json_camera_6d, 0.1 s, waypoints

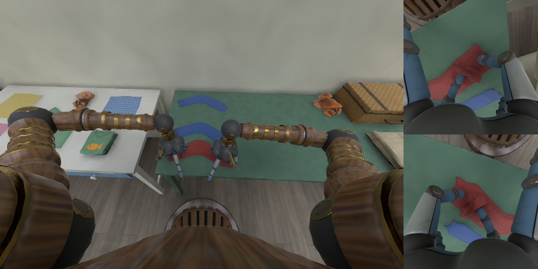R 118 136 780, 0 56 83, -84 -45 30, 51, tips 0 -35 179, 146 0 158, 0 35 179, -146 0 157. L -157 110 798, 0 56 83, -94 29 -19, 50, tips 0 35 179, 146 0 157, 0 -35 179, -146 0 158. Base. Head 0 56. Camera 1547, 0 -55 -83
{"right": {"position": [0.118, 0.136, 0.780], "rotation": [-0.539, 0.699, -0.469, -0.842, -0.449, 0.299], "gripper": 0.051, "thumb": [0.000, -0.035, 0.179], "index": [0.146, 0.000, 0.158], "middle": [0.000, 0.035, 0.179], "ring": [-0.146, 0.000, 0.157]}, "left": {"position": [-0.157, 0.110, 0.798], "rotation": [0.343, 0.780, -0.523, -0.939, 0.288, -0.187], "gripper": 0.050, "thumb": [0.000, 0.035, 0.179], "index": [0.146, 0.000, 0.157], "middle": [0.000, -0.035, 0.179], "ring": [-0.146, 0.000, 0.158]}, "base": [0.000, 0.000, 0.000], "head": [0.005, 0.979]}

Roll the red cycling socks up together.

{"right": {"position": [0.120, 0.137, 0.779], "rotation": [-0.533, 0.706, -0.466, -0.846, -0.442, 0.299], "gripper": 0.051, "thumb": [0.000, -0.035, 0.179], "index": [0.146, 0.000, 0.158], "middle": [0.000, 0.035, 0.178], "ring": [-0.146, 0.000, 0.158]}, "left": {"position": [-0.158, 0.110, 0.797], "rotation": [0.342, 0.784, -0.518, -0.940, 0.284, -0.190], "gripper": 0.051, "thumb": [0.000, 0.036, 0.179], "index": [0.146, 0.000, 0.158], "middle": [0.000, -0.035, 0.178], "ring": [-0.146, 0.000, 0.158]}, "base": [0.000, -0.001, 0.001], "head": [0.009, 0.979]}
